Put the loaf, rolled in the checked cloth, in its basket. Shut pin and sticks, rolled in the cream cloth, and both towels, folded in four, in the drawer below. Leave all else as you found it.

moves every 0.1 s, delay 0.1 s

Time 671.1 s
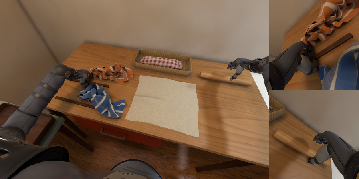C552 R644623372503599516525484596069t515505625i521589626m504589625r488590622l473591608e615586265 L425645370500600501478501402008t517470606i518437608m506456574r490460566l479461559e391608272 E515552

Lt500498500i500505500
Lt500501500i500501500
Lt501497498i501503498m500500499r500500499l500500499
L500501500t501494498i501506497m500500497r500500497l501500497
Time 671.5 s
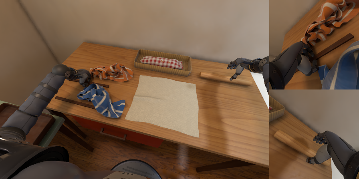C552 R644623372503599516525484596069t515505625i521589626m504589625r488590622l473591608e614586265 L425645370500600501478501402006t517469607i518440608m506456574r490460566l479461559e391608272 E515552

Lt501494498
Lm500500497r500500497l501499497
Lm500500497r500500497l501499497
Lt500495498i501506497m500500497
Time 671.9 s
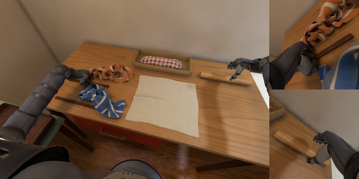C552 R644623372503599516525484596069t515505625i521589626m504589625r488590622l473591608e614586265 L425645370500600501478501402004t518468606i518441608m506456570r490460562l479461556e391608272 E515552

Li501507497m500500497r500500497l500500498
hold
Lm500500497r500499497l500500498
L500502500
Lt500494497m500500497r500499498l500499498
